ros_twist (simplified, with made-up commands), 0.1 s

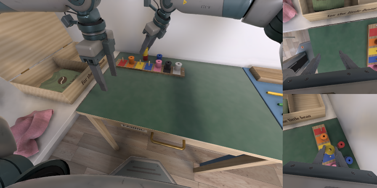R 708 62 907, 25 39 -88, 84 -55 0, 36. L 428 177 913, 0 0 -100, 99 -12 0, 80. Base. Camera 132 10 1194, 64 8 -76, 12 -99 0

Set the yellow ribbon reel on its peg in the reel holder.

right_twist: {linear: {x: -0.002, y: 0.024, z: -0.067}, angular: {x: 0.00, y: 0.00, z: 0.00}}
right_gripper: {position: 0.033}
left_twist: {linear: {x: 0.000, y: 0.004, z: -0.001}, angular: {x: 0.00, y: 0.00, z: 0.00}}
left_gripper: {position: 0.080}
cmd_vel: {linear: {x: 0.000, y: 0.000}, angular: {z: 0.00}}
